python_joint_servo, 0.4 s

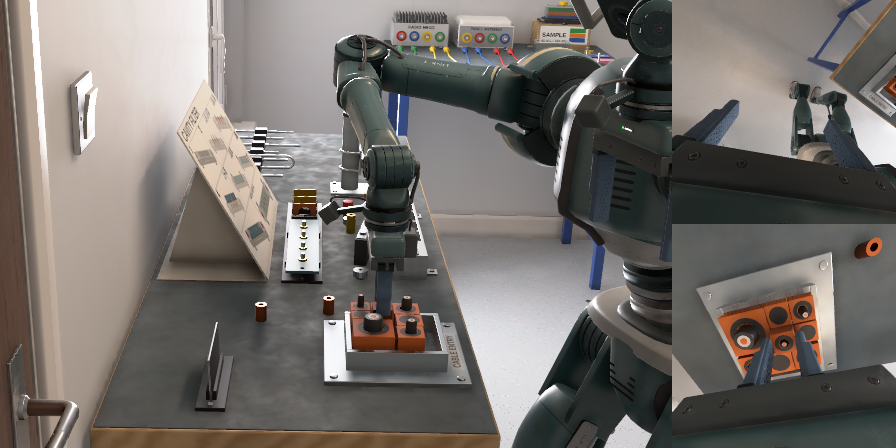R joints 100 42 -112 124 -92 74 -79, 356 -144 79, 0 -1 -100, -34 -94 1, 28. L joints 6 121 26 123 -47 96 -138, 283 305 346, 0 0 -100, 0 -100 0, 110. Torso joints 415. Base. Camera 931 1109 696, -35 -87 -34, -93 36 3
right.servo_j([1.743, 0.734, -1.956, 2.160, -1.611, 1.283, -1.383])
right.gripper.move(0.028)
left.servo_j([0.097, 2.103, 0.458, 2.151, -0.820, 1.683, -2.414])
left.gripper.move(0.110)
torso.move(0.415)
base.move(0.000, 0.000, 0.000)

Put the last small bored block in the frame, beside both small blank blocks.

right.servo_j([1.741, 0.727, -1.978, 2.155, -1.624, 1.263, -1.380])
right.gripper.move(0.043)
